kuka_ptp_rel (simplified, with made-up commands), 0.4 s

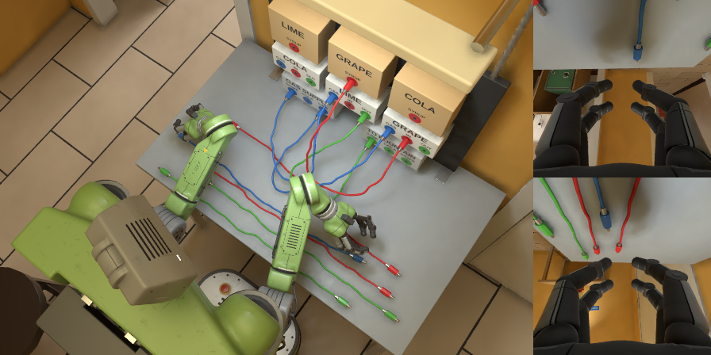R joints -20 -29 82 61 14 -153 55, 452 -249 119, 10 -71 -70, 99 13 0, 27, tips 19 -22 147, 18 22 146, -18 22 146, -18 -22 147. L joints 3 -27 72 71 -1 -128 22, 455 395 110, 7 72 -69, -100 9 0, 27, tips 19 22 146, 18 -22 146, -18 -21 146, -18 22 146. Torso joints 619. Base. Camera 75 -365 1571, 24 28 -93, 60 -79 -9

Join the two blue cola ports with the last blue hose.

R: PTP_REL {A1 1.01, A2 -4.06, A3 1.91, A4 -1.82, A5 3.59, A6 -1.57, A7 8.42}
R: GRIP(27.4)
L: PTP_REL {A1 5.06, A2 0.36, A3 -3.77, A4 3.35, A5 2.86, A6 -1.13, A7 1.02}
L: GRIP(27.3)
SET_torso({t1 3.2})
